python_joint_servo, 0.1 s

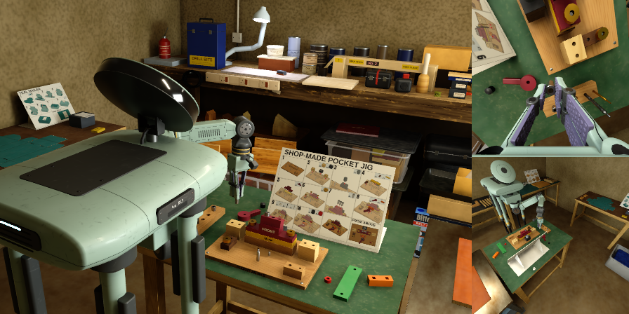R joints -61 114 80 103 61 97 66, 666 39 978, -10 0 -99, -93 36 10, 16. Torso joints 619. Base. Camera -629 -658 1691, 82 45 -36, 49 -87 2
arm.servo_j([-1.063, 1.986, 1.404, 1.801, 1.059, 1.702, 1.144])
arm.gripper.move(0.016)
torso.move(0.619)
base.move(0.000, 0.000, 0.000)

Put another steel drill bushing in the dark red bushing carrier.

arm.servo_j([-0.924, 1.993, 1.406, 1.729, 1.022, 1.741, 0.905])
arm.gripper.move(0.000)
